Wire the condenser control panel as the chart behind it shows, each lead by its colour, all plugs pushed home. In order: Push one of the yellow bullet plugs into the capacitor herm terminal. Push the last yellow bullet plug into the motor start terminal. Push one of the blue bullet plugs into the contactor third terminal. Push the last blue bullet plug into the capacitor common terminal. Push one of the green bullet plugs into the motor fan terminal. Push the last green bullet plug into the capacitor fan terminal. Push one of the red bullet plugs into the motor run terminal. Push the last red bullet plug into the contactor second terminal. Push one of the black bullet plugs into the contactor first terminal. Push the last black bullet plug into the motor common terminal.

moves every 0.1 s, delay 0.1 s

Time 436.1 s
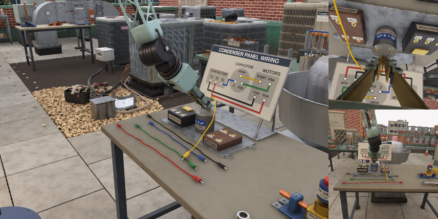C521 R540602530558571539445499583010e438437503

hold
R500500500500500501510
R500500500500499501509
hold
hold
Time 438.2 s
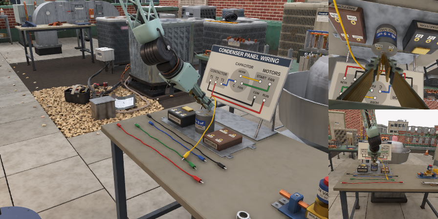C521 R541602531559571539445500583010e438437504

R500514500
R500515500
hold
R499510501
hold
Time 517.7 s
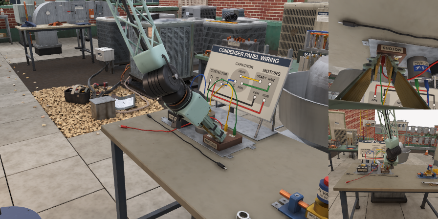C521 R546616490559570539445500584020e439454474

R476484498496506505500
R467480504493509508500
R464486510491511511512
R461489516489511513500
R459490518489511513500
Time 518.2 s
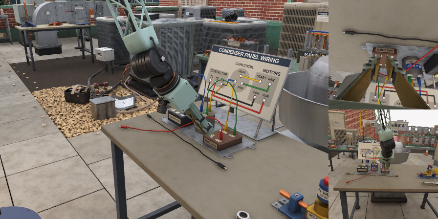C521 R534610491556579526456502590020e434438483

R458494521489510514500
R456496524489509515500
R456497525489509515500
R457499525490508515500
R455502526491508515500
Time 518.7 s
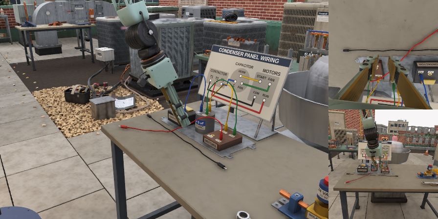C521 R512605502539592501472511595032e428421506

R452504528491508516500
R453504529492509517500
R457503529493509518500
R459503527495509518500
R461504526497510518500
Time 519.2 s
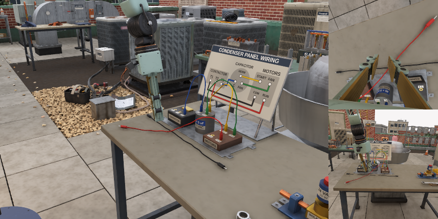C521 R489606516512598484483518597032e426417527

R465505524498510518500
R468506523499511517500
R472506520501511517500
R475505518503511517500
R478506516504512516500
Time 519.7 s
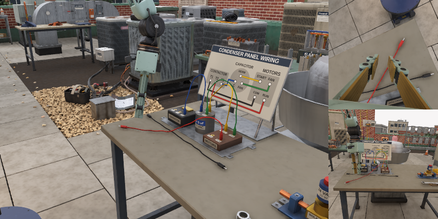C521 R471608528481596481496519598032e430424537

R480506514505512515500
R484506511506512515500
R487506509507512515500
R489506508508513514500
R492506506508513513500
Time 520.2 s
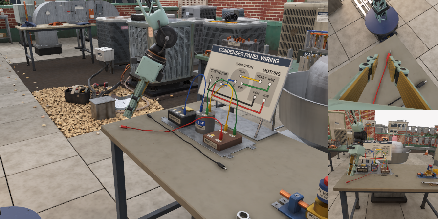C521 R461611535453588495513512598032e438437533

R495506504509513513500
R496506502510512512500
R498505500510511510500
R499504500508509508500
R500503499505506505500
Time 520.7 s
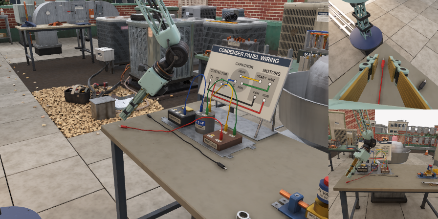C521 R458614537437575519533503595032e445452521

hold
hold
hold
R500513500500499501494
R499525501501498501500
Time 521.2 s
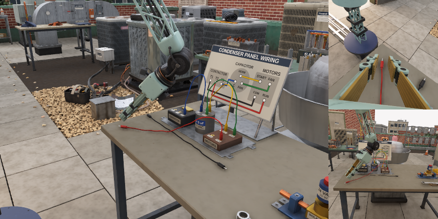C521 R458615537435572526537500593032e447456517

R500527501
R500519500500499500500
R500511500
R500507501
R500502500
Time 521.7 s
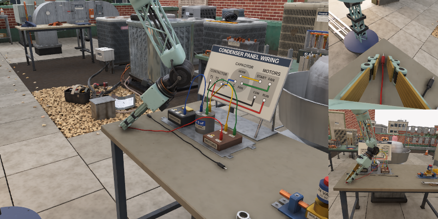C521 R458625537433570525535500594026e450467517

hold
R500502500500500499490
R500502500500500499490
R500502500500500500490
R501502501500500500483
